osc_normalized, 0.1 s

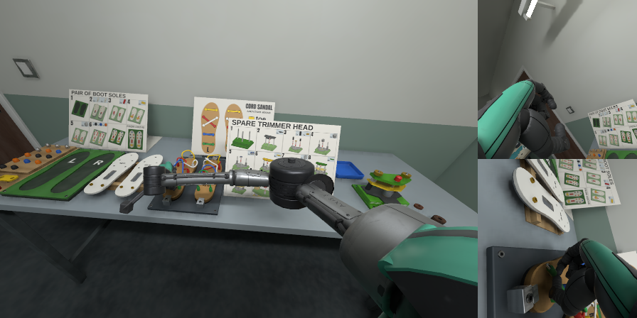R 645 -36 38, 30 -42 -86, 93 32 17, 0, tips 18 38 106, 19 52 108, 6 44 69, -10 40 61, -21 40 55. L 479 233 598, 76 0 -65, -65 0 -76, 15, tips 17 -26 106, 17 -68 108, 7 -43 74, -10 -40 66, -21 -39 59. Base. Head -27 28. Camera 135 -41 471, 73 -40 -55, -44 -89 5

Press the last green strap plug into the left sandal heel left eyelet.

[-0.012, -0.008, 0.027, 0.000, 0.000, 0.000, 1.00, 0.000, -0.007, 0.007, 0.000, 0.006, 0.007, 0.000, 0.000, -0.007, 0.001, 0.000, -0.016, -0.003, -0.001, -0.010, 0.000, 0.000, 0.000, 0.000, 0.000, 0.000, 0.69, 0.000, 0.000, 0.000, 0.000, 0.000, 0.000, 0.000, 0.000, 0.000, 0.000, 0.000, 0.000, 0.000, 0.000, 0.000, 0.000, 0.000, 0.000, 0.000, 0.000]
